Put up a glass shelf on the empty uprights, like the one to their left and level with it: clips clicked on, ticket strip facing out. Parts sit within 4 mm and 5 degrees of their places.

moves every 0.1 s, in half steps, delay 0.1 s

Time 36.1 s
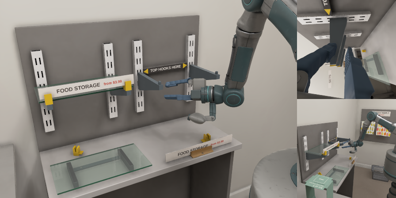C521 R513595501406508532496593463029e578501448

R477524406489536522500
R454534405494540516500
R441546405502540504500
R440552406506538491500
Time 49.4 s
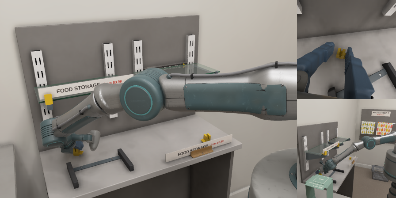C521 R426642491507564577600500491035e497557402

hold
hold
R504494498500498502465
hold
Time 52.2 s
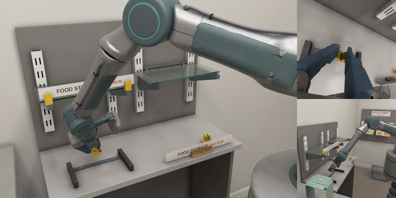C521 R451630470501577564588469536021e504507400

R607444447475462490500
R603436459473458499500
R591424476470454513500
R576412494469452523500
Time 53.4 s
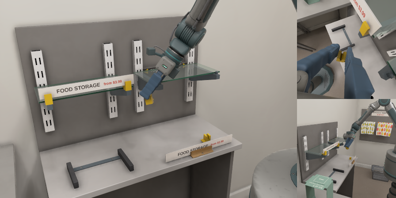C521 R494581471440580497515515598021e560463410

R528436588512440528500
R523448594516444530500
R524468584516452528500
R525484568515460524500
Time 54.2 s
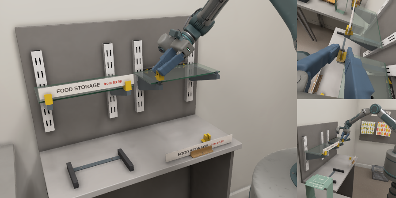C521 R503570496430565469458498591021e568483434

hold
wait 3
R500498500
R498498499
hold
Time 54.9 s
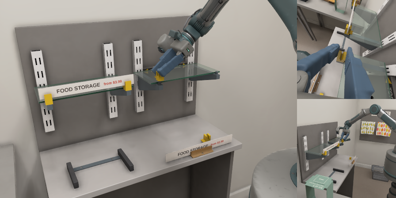C521 R503571497430565469458498591021e568484435

R501498498
hold
hold
R504504497
R504510497
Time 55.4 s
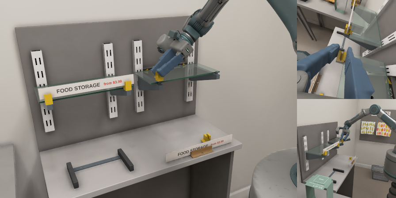C521 R502571497430565469458498591021e568484436

R503516499
R503516499
R501516498
R501514498502500501500
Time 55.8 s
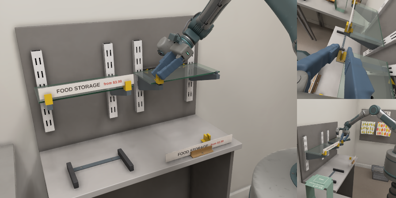C521 R503575497430565469458498591021e567486437

R501510498
hold
R503502499
R501496498
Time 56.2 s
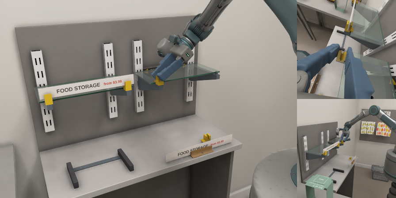C521 R503575497430565469458497591021e567486437

R501494498
hold
hold
R503494499500500500514
hold
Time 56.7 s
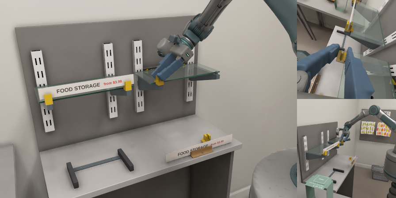C521 R503575497430565469458497591021e567486437

hold
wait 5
R503498495
hold
hold
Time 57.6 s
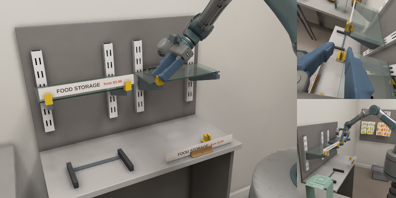C521 R503575497430565469458497591035e567486437

R510490503
R515484510500502500500
R523478512497508501500
R523478507492514503500
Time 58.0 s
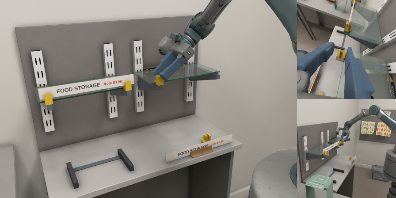C521 R504573499430565470458497591035e568486437

R524480500485526504500
R521486496479538504500
R526490492472550503500
R529492487467554504500
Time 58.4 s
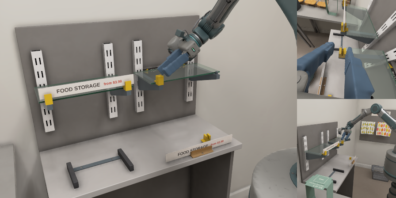C521 R508570499423560478478507597035e572482435

R532498487466556505500
R534504485466556503500
R536508483465556502500
R537510484464554502500
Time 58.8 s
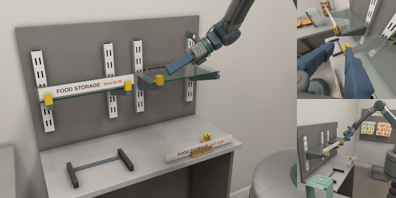C521 R515571496416554496516531594035e578474429

R536512487464554503500
R534514490465554503500
R530516491463554504500
R528518494464554505500
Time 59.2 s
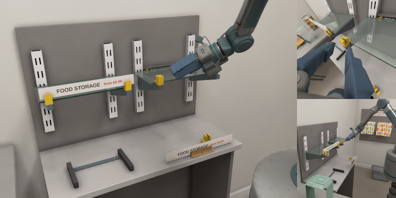C521 R522574494417554517550555567035e581467421

R527520497465556504500
R527520500464556504500
R524520501463554504500
R522522504464554506500
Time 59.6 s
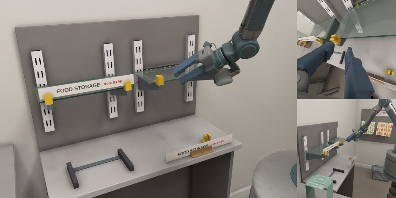C521 R527578494424557532565569532035e581465418

R520524504467554507500
R519524504467556508500
R516524506467556510500
R511524506465556510500
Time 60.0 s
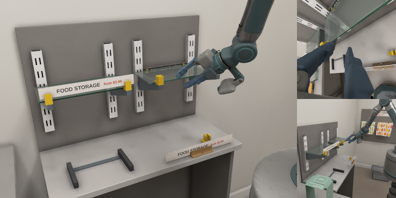C521 R531583495436562545565575489035e580463416

R509526509467556510500
R510526508467556512500
R512530506469556512500
R514530506469556514500
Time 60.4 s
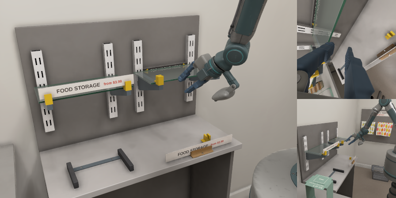C521 R533590498451570553543572445035e575463416

R519532505470556514500
R521534505469556513500
R525538504471558512500
R526538504472558510500
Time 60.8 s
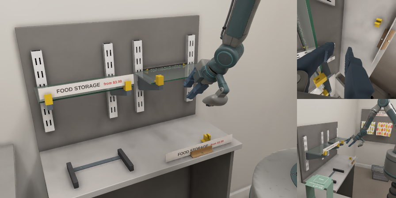C521 R537597499466577554509559420035e571466418

R528542504472558511500
R530544505472558512500
R532546506471558511500
R532546506473560510500
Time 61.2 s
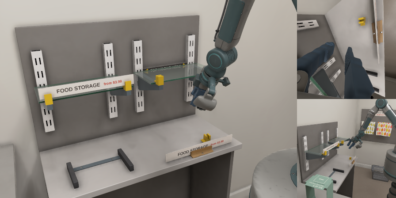C521 R543606500480585548470541414035e569470422

R534548510474560511500
R535552512474560511500
R535556514474558510500
R534556512474558511500
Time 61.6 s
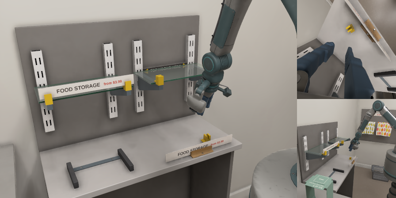C521 R548616502490592539438525426035e568475428

R529560507474560513500
R523564505475558512500
R515566504477552510500
R511564502480544509500
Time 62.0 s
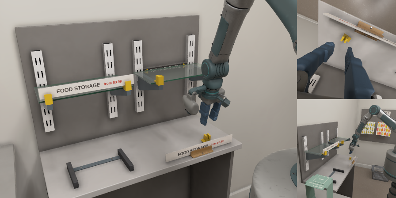C521 R553629505496597524411507454035e568486437

R504552500488528507500
R502538501494514504500
R501518498
hold
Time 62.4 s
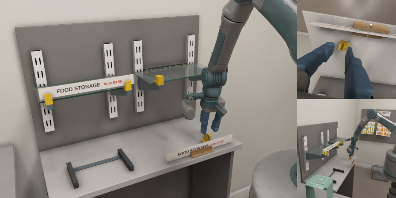C521 R554639505495598517404500471035e568496444

R501496498500500500500
hold
hold
hold
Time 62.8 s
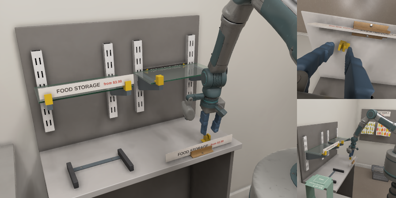C521 R554639505495599517404500471035e568496444

R501512502
R501526504
R502536507
R503530505
R503518503
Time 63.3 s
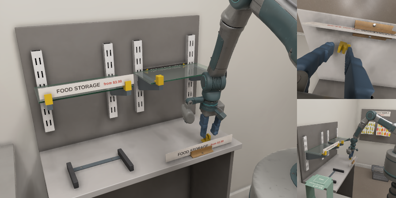C521 R554644506495599516404500471035e568500446

hold
hold
R501496498500500500465
hold
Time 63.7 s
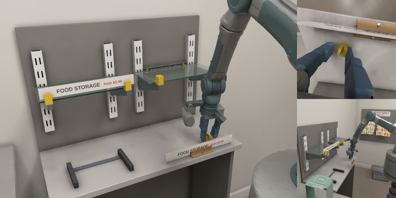C521 R554647507495598517404500471035e568502447

hold
hold
hold
hold
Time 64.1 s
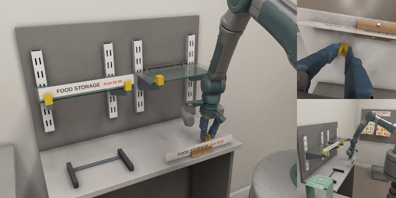C521 R554647507495599516404500471021e568502447

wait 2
R504486499502502501500
R507470498502506501500
R516442496501516502500
R527420491501528504500
R538396489502540507500
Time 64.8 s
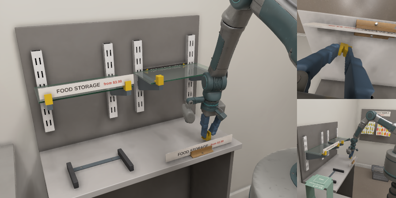C521 R556639507495598518402499478021e570494443

R544386482502548509500
R544378481503552510500
R542378483504554510500
R534376493503552510500
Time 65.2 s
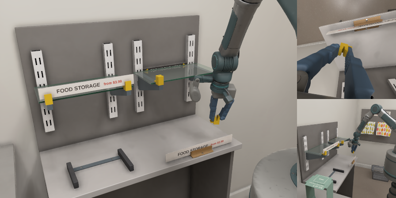C521 R565617503496597522401493511021e577476430

R523374506501552508500
R511374524500550506500
R503378540499548503500
R498388555496550500500
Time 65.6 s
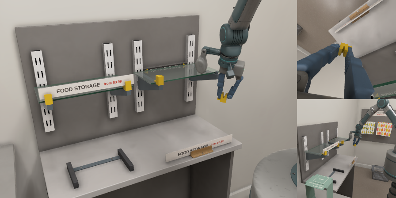C521 R569595504498597524410488542021e579467421

R500398566493554500500
R502418570492558499500
R502440568490558495500
R501468558491550495500
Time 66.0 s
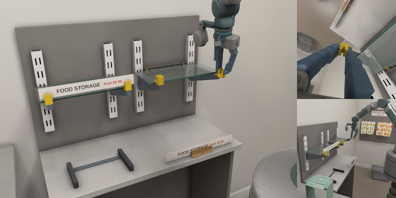C521 R569574517506598519431490572021e577467421

R498488546494540495500
R496506528498524496500
R496514516501512498500
R499512506
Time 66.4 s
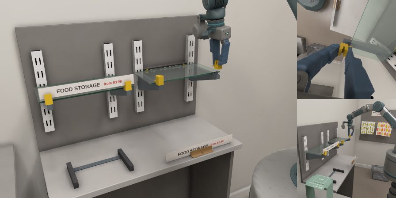C521 R569571527514598511455497589021e575477431

R502504501500502500500
hold
hold
hold
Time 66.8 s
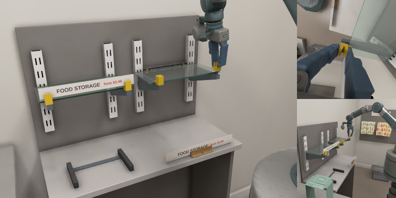C521 R569573528515598511457497590021e574479432

R499504497
R497512496501500498500
R497516496
R499516497
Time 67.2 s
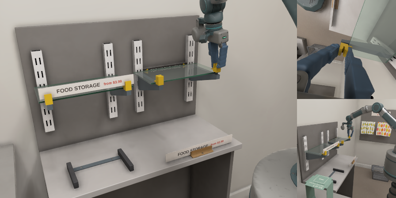C521 R568575528515598511457497590021e574479433

R501516498
R501516498
R501510498
R501506498
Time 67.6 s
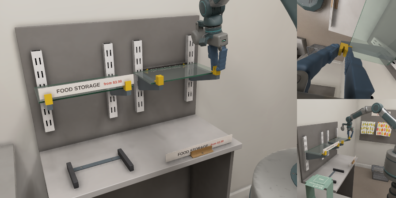C521 R568577528515598511457497590021e573480433

R501500498
R501494498
hold
hold
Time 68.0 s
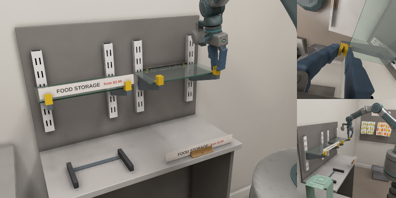C521 R568577528515598511457497590021e573480433

R501494498502500501514
hold
hold
hold
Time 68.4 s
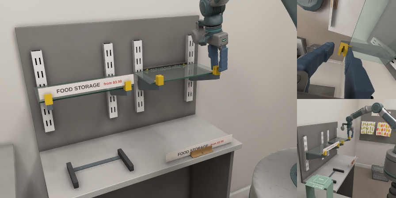C521 R568576528515598512457496590035e574479433

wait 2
R498490499498500499500
R494480499
R492470494
R492466485502502501491
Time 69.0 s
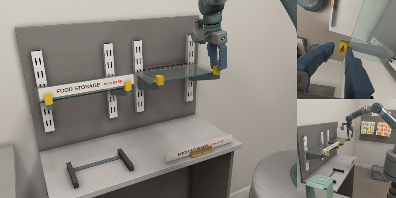C521 R567574528515598511457497590035e573480433

R490474464504504506500
R489486444507506510500
R488504420508506512500
R489518406507506514500
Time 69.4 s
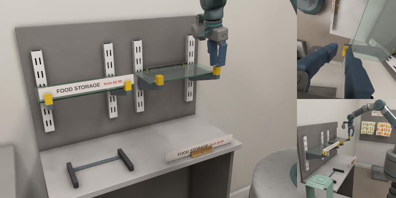C521 R565571521512598514459492591026e574473427

R493546404506504516500
R497568410503502514500
R500592423499498513500
R503602437496494509500
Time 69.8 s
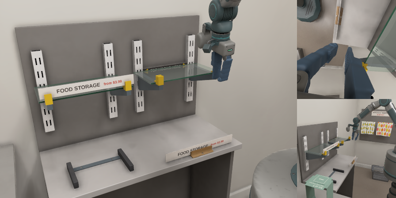C521 R563582502502598517463485591026e576463416

R508612447495492507500
R509614456494490504500
R508616466493490501500
R504616477491494500500
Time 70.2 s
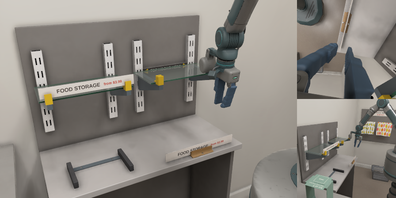C521 R565607492497599513457487589026e576470424

R497612496487498498500
R492604516484500497500
R490594524485500495500
R491586518489500495500
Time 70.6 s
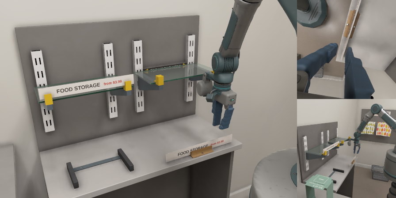C521 R563629494499600503456497590026e573487439

R497562507495502497500
R499538502
R500514500
R501504498
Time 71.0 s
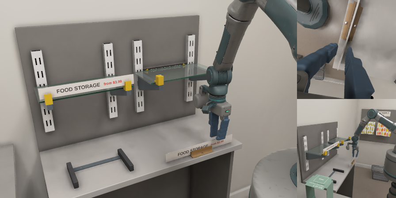C521 R563639496500600500457500590026e571495443

R501498498
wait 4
R500496500
hold
hold
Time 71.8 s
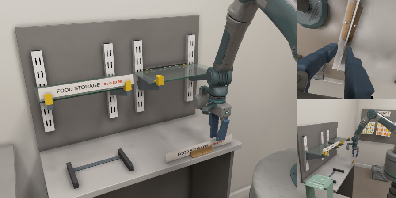C521 R563639496500600500457500590026e571495444

hold
R502508496
R501518494
R502530492500498500500
